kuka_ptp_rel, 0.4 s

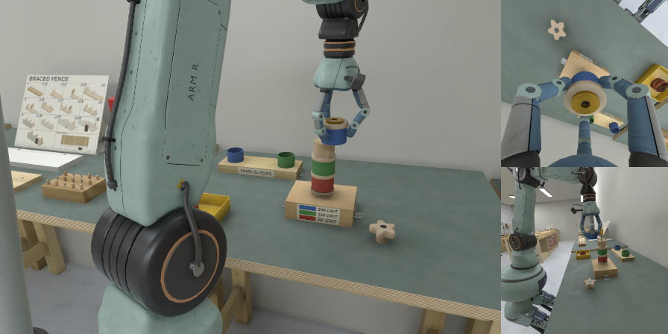R joints 21 3 96 4 70 -112, 403 -143 233, 0 0 -100, 0 100 0, 48, tips 0 -31 146, 28 16 147, -28 16 147. Torso joints 167. Base. Camera -312 -226 458, 86 33 -40, 34 -94 -5

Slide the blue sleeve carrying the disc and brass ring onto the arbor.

PTP_REL {A1 -3.80, A2 3.63, A3 -12.10, A4 -0.86, A5 8.18, A6 4.52}
GRIP(33.2)
